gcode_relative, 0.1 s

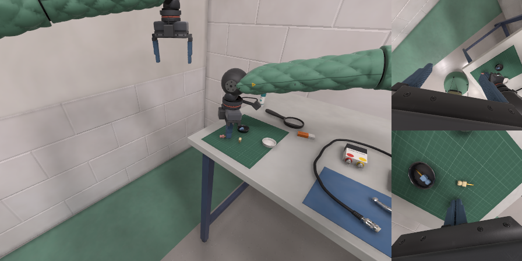R 730 -41 16, 0 0 -100, -98 -18 0, 1. L 829 184 269, 0 0 -100, 0 -100 0, 110. Camera 152 12 412, 83 11 -55, 13 -99 0

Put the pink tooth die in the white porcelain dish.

T1 G91 G1 X-0.7 Y-8.8 Z12.1 A-1.1 B0.0 C0.0 S0.2
